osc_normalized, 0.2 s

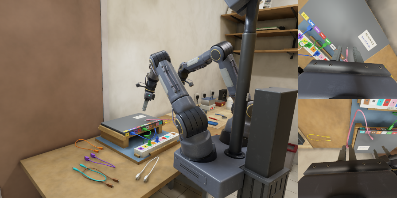R 537 -91 282, 35 15 -93, -38 92 0, 8. L 582 121 210, 13 23 -97, 87 -50 0, 36. Base. Camera -485 773 543, 82 -53 -21, -54 -84 2

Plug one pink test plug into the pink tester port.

[-0.022, -0.040, -0.047, -0.011, 0.027, -0.013, 1.00, 0.023, -0.171, -0.005, 0.002, 0.007, 0.248, 0.35, 0.000, 0.000, 0.000]
